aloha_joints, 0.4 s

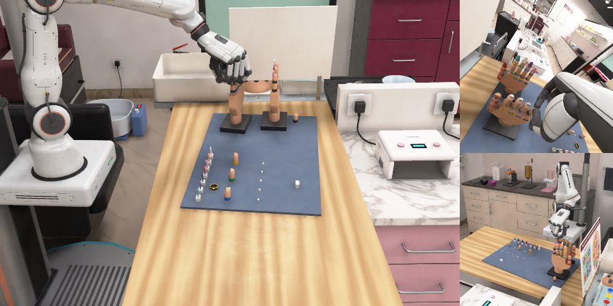R joints -33 2 108 -55 54 57, 590 242 177, 7 2 -100, 96 -26 7, 0, tips 25 55 153, 26 76 156, 9 64 89, -14 61 80, -31 59 72. Torso joints 411. Base. Camera 714 -1308 823, -8 86 -50, 100 8 -2
[-0.584, 0.039, 1.885, -0.953, 0.941, 1.002, 0.00, 0.025, 0.055, 0.153, 0.026, 0.076, 0.156, 0.009, 0.064, 0.089, -0.014, 0.061, 0.080, -0.031, 0.059, 0.072, 0.411, 0.000, 0.000, 0.000]

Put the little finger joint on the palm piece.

[-0.559, 0.030, 1.955, -0.933, 0.835, 1.083, 0.00, 0.027, 0.065, 0.148, 0.028, 0.068, 0.151, 0.009, 0.064, 0.089, -0.015, 0.061, 0.080, -0.031, 0.059, 0.072, 0.411, 0.000, 0.000, 0.000]
